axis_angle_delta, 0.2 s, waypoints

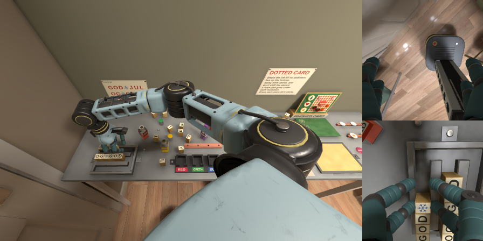R 520 -78 49, -8 -8 -99, -71 71 0, 17, tips 19 -17 131, 19 16 131, -19 18 131, -19 -17 131. L 282 259 297, 0 0 -100, 0 -100 0, 112, tips 19 66 131, 19 -66 131, -19 -66 131, -19 66 131. Base. Head -46 50. Camera 107 -54 595, 45 -46 -77, -71 -70 0

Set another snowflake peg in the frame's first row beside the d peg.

right position: 0.0 0.1 0.1; rotation: -0.13 -0.05 -0.99 0.9; gripper: 1.7; thumb: 0.0 0.0 0.0; index: 0.0 0.0 0.0; middle: 0.0 -1.2 -0.4; ring: 0.0 1.2 -0.5
left position: 0.1 0.0 0.0; rotation: 0.45 -0.88 0.14 0.1
base: 0.1 0.0 0.0
